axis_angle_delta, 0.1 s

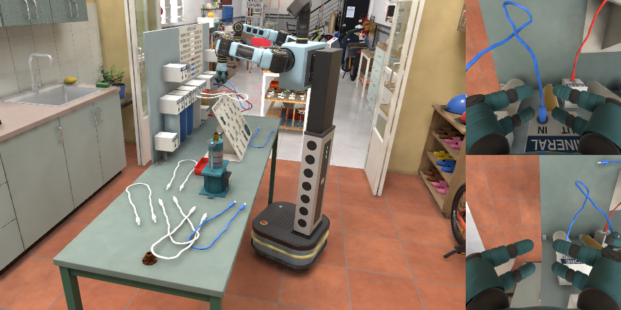R 579 -164 361, 4 1 -100, -35 94 0, 22, tips 19 -19 110, 19 19 109, -19 19 109, -19 -19 109. L 539 47 254, 2 0 -100, -35 94 0, 23, tips 18 19 109, 19 -20 109, -19 -19 109, -19 19 109. Base. Camera -715 1839 722, 50 -77 -40, -83 -55 3

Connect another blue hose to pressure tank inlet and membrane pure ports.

right position: 0.0 0.0 0.0; gripper: 2.2; thumb: 0.0 0.0 0.0; index: 0.0 0.1 0.0; middle: 0.0 0.0 0.0; ring: 0.0 0.0 0.0
left position: -3.3 -1.2 4.5; rotation: -0.64 0.77 0.01 0.8; gripper: 2.2; thumb: 0.0 0.0 0.0; index: 0.0 0.0 0.0; middle: 0.0 0.0 0.0; ring: 0.0 0.0 0.0
base: 0.0 0.0 0.0
